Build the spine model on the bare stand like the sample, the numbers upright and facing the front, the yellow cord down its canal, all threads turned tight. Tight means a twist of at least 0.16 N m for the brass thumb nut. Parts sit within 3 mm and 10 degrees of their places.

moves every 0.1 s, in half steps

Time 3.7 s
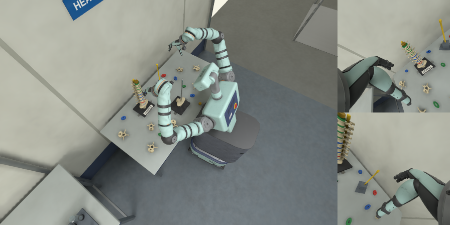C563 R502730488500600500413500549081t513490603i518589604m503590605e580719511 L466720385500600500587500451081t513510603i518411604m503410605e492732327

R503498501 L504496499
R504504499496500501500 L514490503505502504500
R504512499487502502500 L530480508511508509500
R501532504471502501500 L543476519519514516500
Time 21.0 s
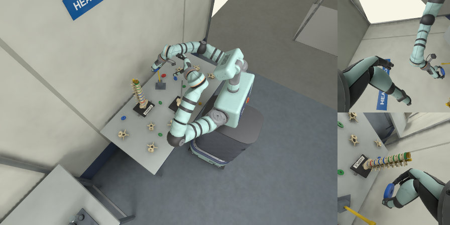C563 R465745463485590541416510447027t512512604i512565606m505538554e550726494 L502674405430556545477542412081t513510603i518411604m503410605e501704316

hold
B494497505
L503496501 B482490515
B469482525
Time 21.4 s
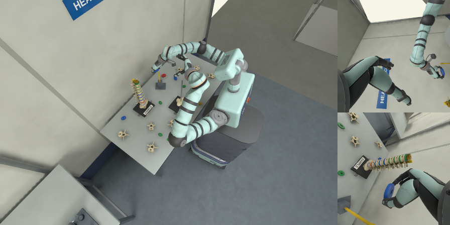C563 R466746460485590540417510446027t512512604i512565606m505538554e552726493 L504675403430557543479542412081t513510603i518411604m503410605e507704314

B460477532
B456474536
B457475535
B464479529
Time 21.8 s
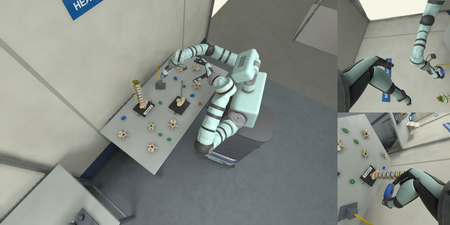C563 R485743446479590539423509437027t512512604i512565606m505538554e563726488 L530673393425555536487542410081t513510603i518411604m503410605e536704305

B476486520
B490493510
B500490511
B505476524
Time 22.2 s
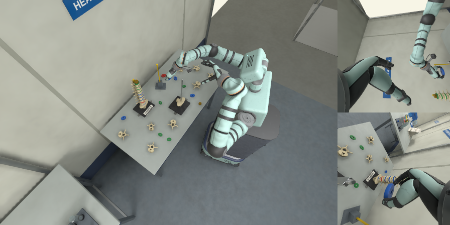C563 R488745441478590538426510434027t512512604i512565606m505538554e566726487 L535674390424556532492542409081t513510603i518411604m503410605e548705303

B507462538
B507456544
B506458542
B504468531
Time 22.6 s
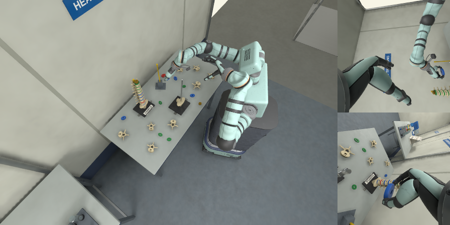C563 R487744442474590534434509425027t512512604i512565606m505538554e558726496 L540673398420556523503541409081t513510603i518411604m503410605e563704311

B502485515
hold
Rt499509499
hold
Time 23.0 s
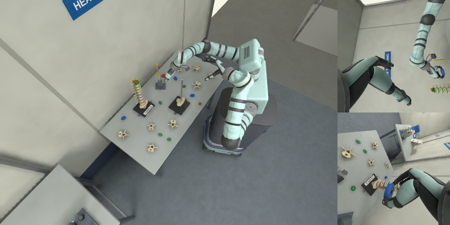C563 R486745439473590534436510423027t512512604i512565606m505538554e556726496 L539674395420556521506542409081t513510603i518411604m503410605e567705311

hold
hold
hold
hold
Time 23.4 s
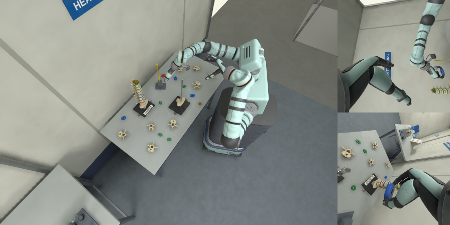C563 R487745441473590534436509424027t511512604i512565606m505538554e557726497 L540674398420556521506541409081t513510603i518411604m503410605e566704312

Rt501508500
hold
hold
R516488509502496499500t502509499
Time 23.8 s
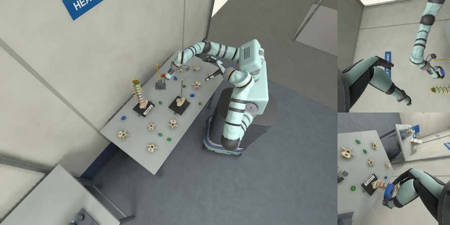C563 R486745440473590534436510423027t511512605i512565606m505538554e556726497 L540674396420556521506542409081t513510603i518411604m503410605e566704312

R528480512503492498500
R545470508504492502500
R560464499505490507500
R576462491506492515500t500511499i501490499
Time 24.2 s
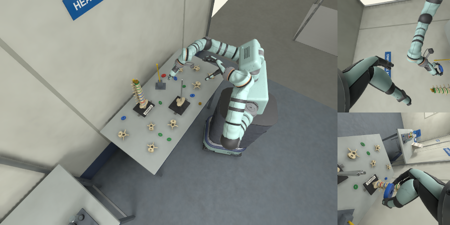C563 R495739441469588535441511420027t512512605i512565606m505538554e559723502 L540674396420556521506542409081t513510603i518411604m503410605e566704312

R586466484504494524500t501512498i502488498m500500499
R581476480504496527500t501514498i502487498
R567488478503500525500t501516497i501485497
R546502483503502518500t501517497i501484497
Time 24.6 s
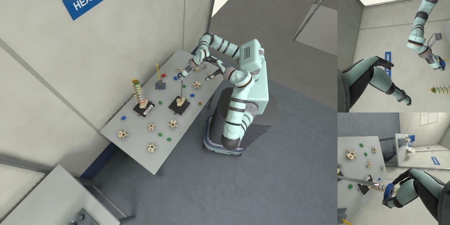C563 R511734437451580536442502418026t512512605i513565606m505538553e562718508 L540674397420556521506542409081t513510603i518411604m503410605e566704312

R526512489501502512500t501518497i501483497
R512508496
Rt502515497i502485497
R504498502t502513498i502487498
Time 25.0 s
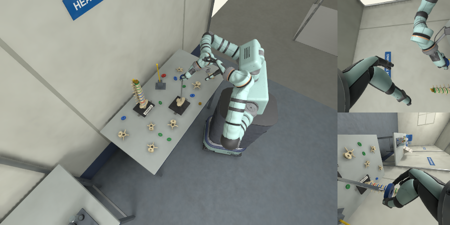C563 R514736435448577537441499419026t512513605i512565606m505538553e562719509 L540674396420556521506542409081t513510603i518411604m503410605e566704312

Rt501508499i501492499
hold
R503500501
R501506502498500501500
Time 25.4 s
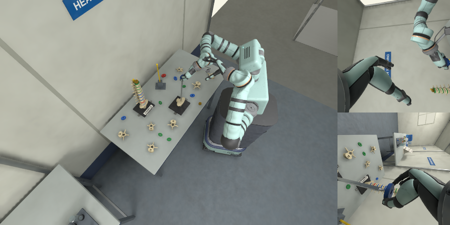C563 R514736435448577537442499419027t512512604i513565606m505538553e562719509 L540674396420556521506542409081t513510603i518411604m503410605e566704312

R501508502
R502508503
R504508502
R503508501
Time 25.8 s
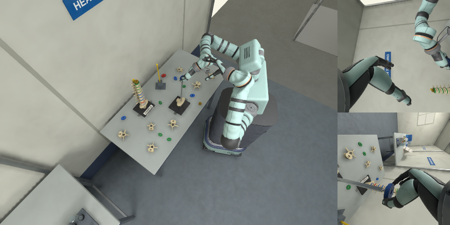C563 R514739435447577536442498419027t512512604i513565606m505538553e562720509 L540674396420556521506542409081t513510603i518411604m503410605e566704312

R503508501
R503508501
R504508502
R504508502t503510499i501490499
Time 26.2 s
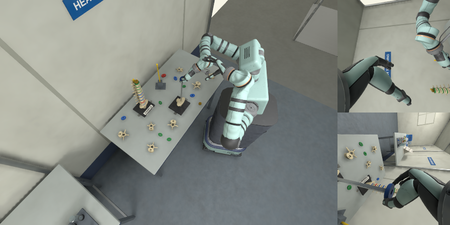C563 R514741435447577537441498419027t511512604i513565606m505538553e562722510 L540674397420556521506542409081t513510603i518411604m503410605e566704312

R503508501t503509499i501492499
R504508499
R504508499t501509499
Rt501510499i500490499
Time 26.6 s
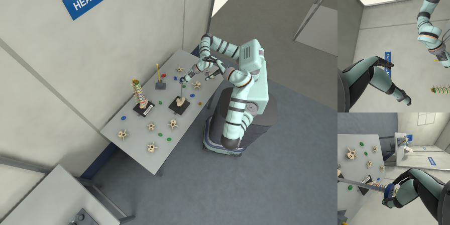C563 R514744435447577537441498419027t512512604i513565606m505538553e561723510 L540674397420556521506542409081t513510603i518411604m503410605e566704312

R504500502t502512499i501489498
Rt502513498i501487498
Rt502510499i501490499
hold
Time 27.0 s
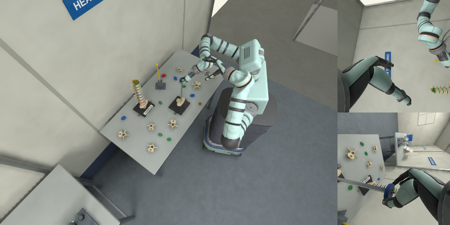C563 R514744436447577536442498419026t512512604i512565605m505538553e561724510 L540674396420556521506542409081t513510603i518411604m503410605e566704312

R504514499i501489498
R504540499t501508499i501491499
R503566501t501509499i501490499
R503586501t501511498i502489498
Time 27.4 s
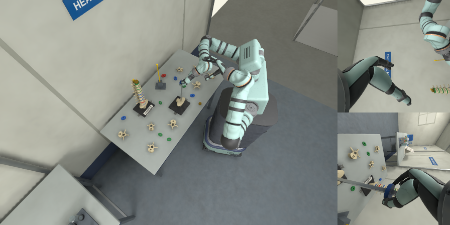C563 R514751435447577536441498419027t512512605i512565605m505538553e561729511 L540674397420556521506542409081t513510603i518411604m503410605e566704312

R504596502t501513498i502487498
R506596501t501512498i502489498
R504596499t502513498i502487498
R504598499t502515498i502486498
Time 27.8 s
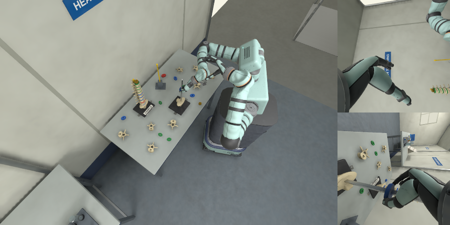C563 R514775436448577537441498419026t512512604i513565605m505538553e560744512 L540674397420556521506542409081t513510603i518411604m503410605e566704312

R504598499t502517498i501484497
R504596499t502518497i501483496
R504596499
R503596501
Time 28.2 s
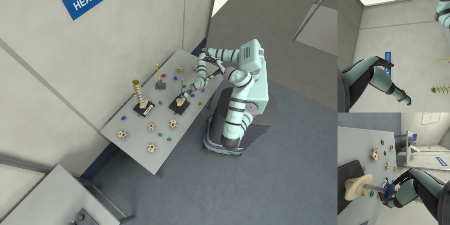C563 R514794436448577537441499419026t512513605i512565605m505538553e563759511 L540674397420556521506542409081t513510603i518411604m503410605e566704312

R504586502i503483497
R503568501
R503548501
R504528499
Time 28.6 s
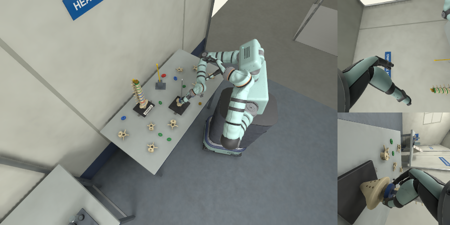C563 R514812436448577537441498419026t512513604i512565605m505538553e566769510 L540674397420556521506542409081t513510603i518411604m503410605e566704312

R504512499
R503502501
hold
R503498501
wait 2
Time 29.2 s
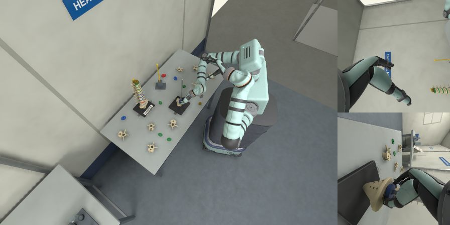C563 R514814436447577536442498419027t510512604i512566605m505538553e566770510 L540674397420556521506542409081t513510603i518411604m503410605e566704312

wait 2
Rt505517497
Rt502509499i501491499
Rt499500500i500499500
Rt500499500i500501500
R501496502t500498500i500501500
Rt501498500i500502500
Rt501498500i501503500
Rt502493500i501508500m500499504
Rt502489500i501511500m500500505
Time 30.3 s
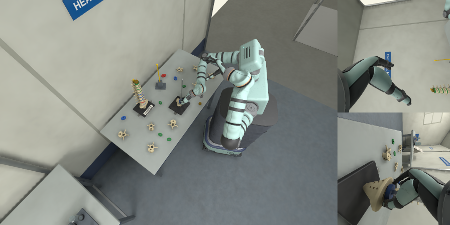C563 R514814436447577536442498419033t511508604i512570605m505537553e566770510 L540674396420556521506542409081t513510603i518411604m503410605e566704312

Ri500509500m500500505
Rt501495500m500500505
Rm500500504
Rm500499504
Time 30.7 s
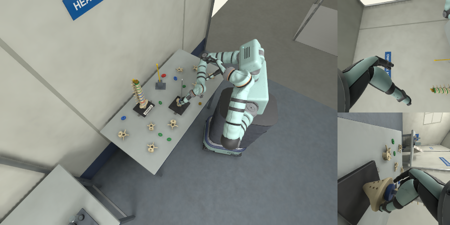C563 R514814436447577536442498419046t512500605i513579605m505537560e566770510 L540674396420556521506542409081t513510603i518411604m503410605e566704312

hold
hold
R508490497
R516478491
R533464494497496495500
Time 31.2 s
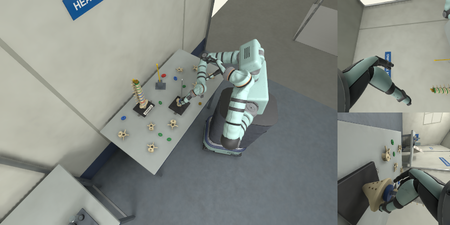C563 R515812435447577536442498419045t512500605i513579605m505536562e566769510 L540674396420556521506542409081t513510603i518411604m503410605e566704312

R551454506491492484500
R563456524485490471500
R573464546480486460500
R577476561480482453500
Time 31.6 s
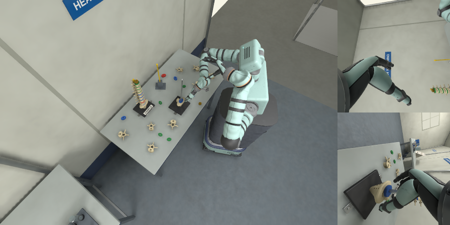C563 R528804439461589524448501414045t512500605i513579605m505536562e570762521 L540674396420556521506542409081t513510603i518411604m503410605e566704312

R575488570480482450500
R570498573482484449500
R564506575485484450500
R556510571485486454500
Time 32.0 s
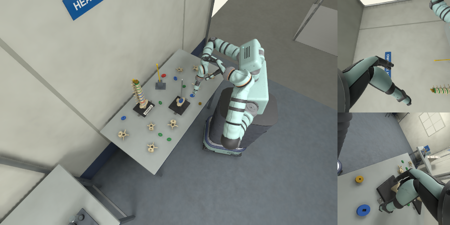C563 R544805454494599509461506408045t512500605i513579605m505536562e583752539 L540674397420556521506542409081t513510603i518411604m503410605e566704312

R547514560488490462500
R535514547492494471500
R523512533495496479500
R514508520498496487500
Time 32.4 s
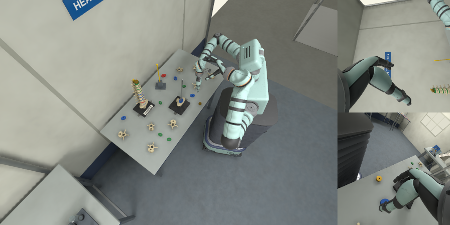C563 R553808465516599503468508406045t512500605i513579605m505536562e592750545 L540674397420556521506542409081t513510603i518411604m503410605e566704312

R506502508
hold
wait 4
R502498499
hold
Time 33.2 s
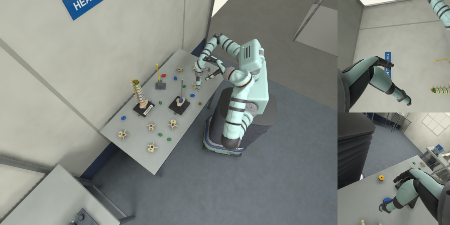C563 R553809466518598503469508405045t512500605i513579605m505536562e592750545 L540674397420556521506542409081t513510603i518411604m503410605e566704312

hold
B500500501
B499498508
B497493522
B495488538
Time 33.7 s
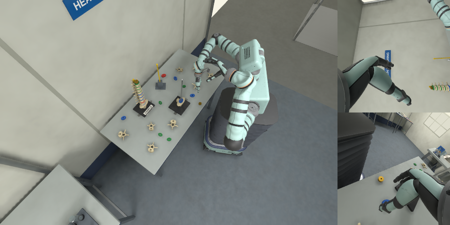C563 R552809463518598504474509404045t512500605i513579605m505536562e589750545 L542674393419556517510542410081t513510603i518411604m503410605e570704311

B493485551
B492482561
B492480567
B492479569
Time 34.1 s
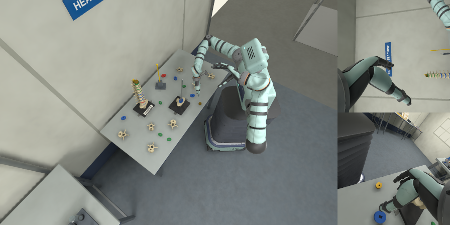C563 R550808454517598507490508401045t512500605i513579605m505536562e572750541 L552673384417556504524542412081t513510603i518411604m503410605e595704307

B492480567
B493482561
B494485551
B495489538
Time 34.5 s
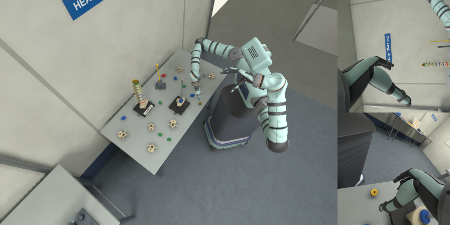C563 R549809444515598510510508401045t512500605i513579605m505536562e554750533 L565673376418556487541542419081t513510603i518411604m503410605e621704307

B497493523
hold
hold
hold
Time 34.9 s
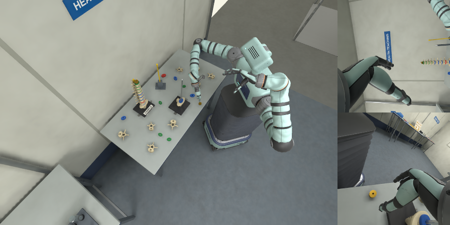C563 R549809442515598510512508401045t512500605i513579605m505536562e551750531 L566674374419556485544542420081t513510603i518411604m503410605e626704308

hold
hold
hold
hold
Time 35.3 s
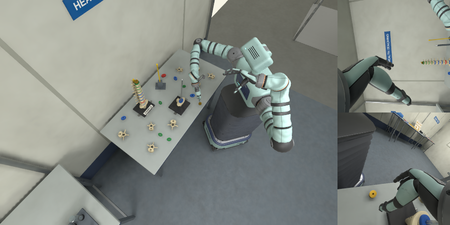C563 R550809442515598510512508401045t512500605i513579605m505536562e551750531 L567674374418556485543542420081t513510603i518411604m503410605e626704308

hold
R503504515499494498500
R503510532498488497500
R505516553498482497500
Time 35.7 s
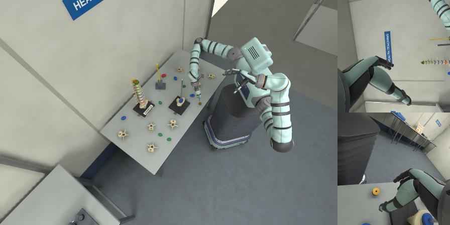C563 R550810447516598510518507402045t512500605i513579605m505536562e553751533 L566674374419556485543542420081t513510603i518411604m503410605e626704308

R506520569498476497500
R506524583498470494500
R507524598498462494500
R508524604498458494500
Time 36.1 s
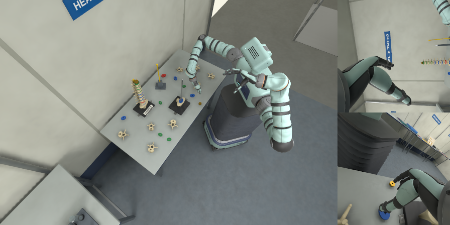C563 R551816466517598512542504409045t512500605i513579605m505536562e560750542 L567674374419556485543542420081t513510603i518411604m503410605e626704308

R508522604498458494500
R506520600498456497500
R507520595499458498500
R509518579500464500500
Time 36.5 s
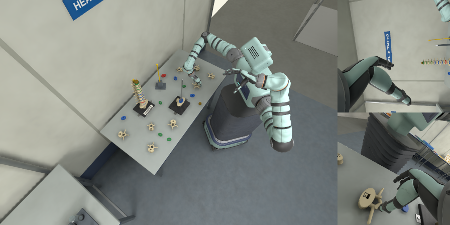C563 R552821487515598514568500427045t512500605i513579605m505536562e567748548 L567674374419556485543542420081t513510603i518411604m503410605e626704308

R509516562500470500500
R507516541502480499500
R508516522502488499500
R506510508
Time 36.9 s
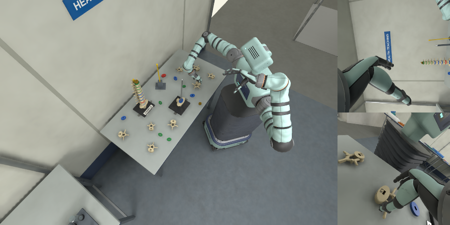C563 R553825495514598516577500436045t512500605i513579605m505536562e569749549 L567674374419556485543542420081t513510603i518411604m503410605e626704308

hold
hold
hold
R504514499501498502500t500504500i500496500
R508532497501496502500
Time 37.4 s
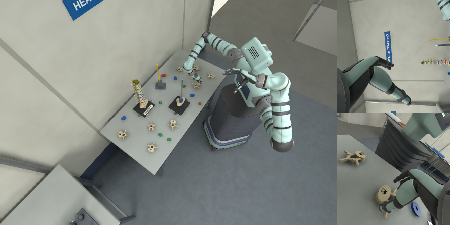C563 R554827495513598516578500437044t512500605i513578605m505536562e569750549 L567674374419556485543542420081t513510603i518411604m503410605e626704308

R510538498t500504500i500496500
R510538500t500504500i500496500
R508528502t500504500i500496500
R507514500t500504500i500496500
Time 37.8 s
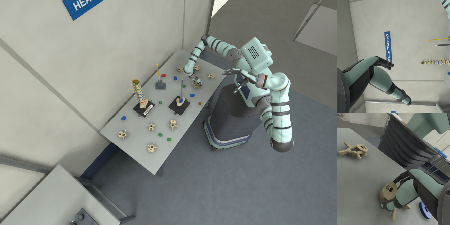C563 R555835495513598517578500438037t512505605i513573605m505536562e568755548 L566674374419556485543542420081t513510603i518411604m503410605e626704308

R504506499t500503500i500496500
Rt500503500i500496500
Rt500503500i500495500
Rt500499500i500499500
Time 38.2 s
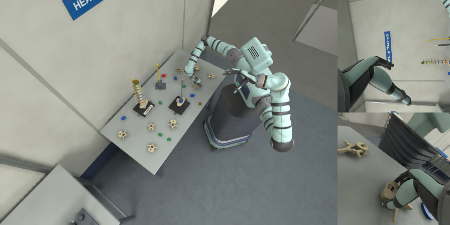C563 R556836495513598517578501438032t512508605i513570605m505536562e568756548 L567674374419556485543542420081t513510603i518411604m503410605e626704308

Rt501506500i501494500m500500499
Rt501513499i501488499m500500497
Rt501517498i501484498
Rm500500497
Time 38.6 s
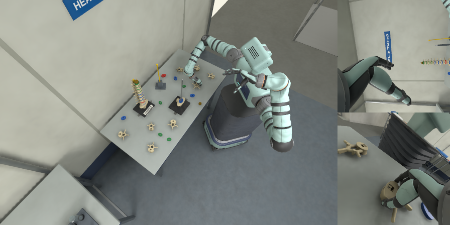C563 R555836495513598517578501438030t513510604i513568606m505536560e568756548 L567674374419556485543542420081t513510603i518411604m503410605e626704308

Rt501518498i502482497m500500497
Ri502482497
R503494501m500500497
R500482500
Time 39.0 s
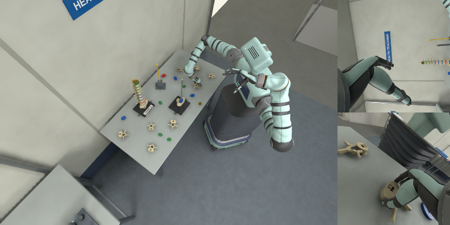C563 R556836495513598517578501438030t513510605i513567606m505536556e568756548 L566674374419556485543542420081t513510603i518411604m503410605e626704308

R496468498498504501500
R488446494496518505500m500500498
R476424487497530509500e514442517
R466404480497542514500
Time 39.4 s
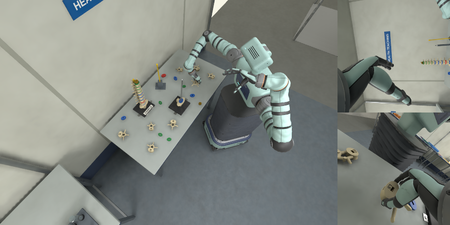C563 R551822493510599513567503426030t513510605i513567606m505536554e570747551 L566674375419556485543542420081t513510603i518411604m503410605e626704308

R459392475497552517500m500501499
R453388471498556518500
R453390467500556517500
R453390467501554516500
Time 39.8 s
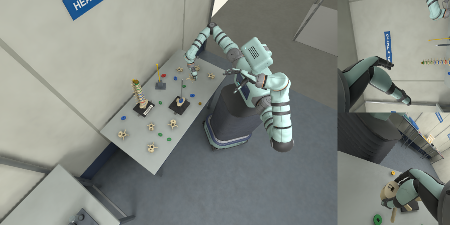C563 R542802487502599511535509407030t513510605i513567606m505537553e577732554 L567674374419556485543542420081t513510603i518411604m503410605e626704308

R453390464501554516500
R453392460503554515500
R452392458506552513500
R453392457505552511500
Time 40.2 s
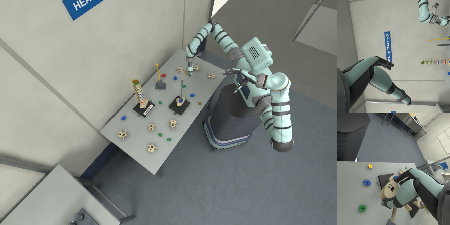C563 R529775478496599516489515402030t513510605i513567606m505537553e576726552 L567674374419556485543542420081t513510603i518411604m503410605e626704308

R454394454504552509500
R454396451505550507500
R455396449503548505500e434480443
R457398442501546502500e436470435
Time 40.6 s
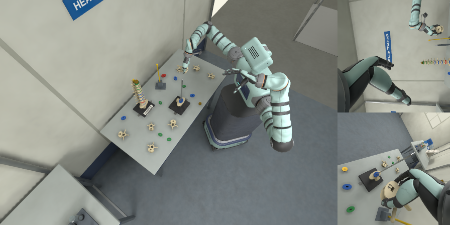C563 R520755469497598520458517411030t513510605i513567605m505537553e565723544 L566674375419556485543541420081t513510603i518411604m503410605e626704308

R460398438498542501500e439462426
R462404431492536498500
R469412424485528496500
R480434419476512490500
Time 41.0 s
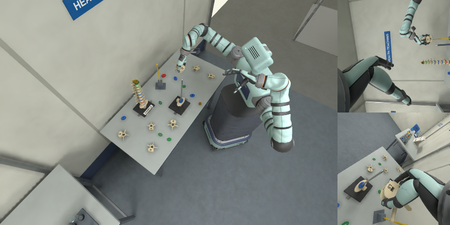C563 R512735453505599514435514425030t513510605i513567605m505537553e553714527 L567674374419556485544542420081t513510603i518411604m503410605e626704308

R492458418468496488500
R502488436468486488500
R508512458472482491500
R510522479480484492500
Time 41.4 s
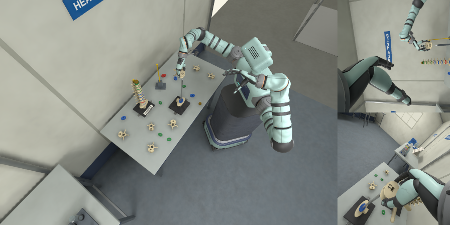C563 R512732437514599492443502418030t513510605i513567605m505537553e548717520 L566674374419556485543542420081t513510603i518411604m503410605e626704308

R510522490488488494500
R507512495
R503502498497498499500
hold
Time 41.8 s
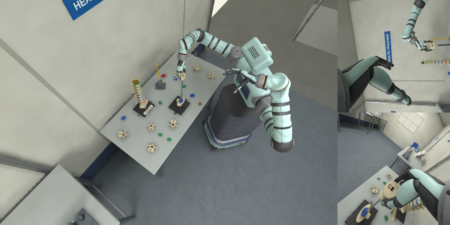C563 R512734436517598489447500415030t513510605i513567605m505537553e547721521 L567674374419556485543542420081t513510603i518411604m503410605e626704308

hold
R502498503
R501502504503498498500
R501506502505498497500t500517497m500501499
R501508502503498498500
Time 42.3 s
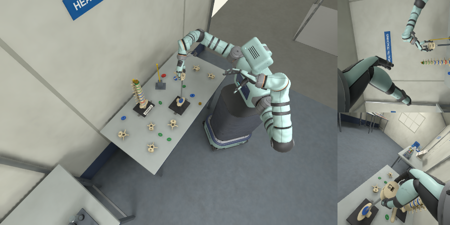C563 R512735436518598491447502415030t513510605i513567605m505537553e547721520 L567674374419556485543542420081t513510603i518411604m503410605e626704308

R503508501502500499500
R503508501
R503508501
R502508503
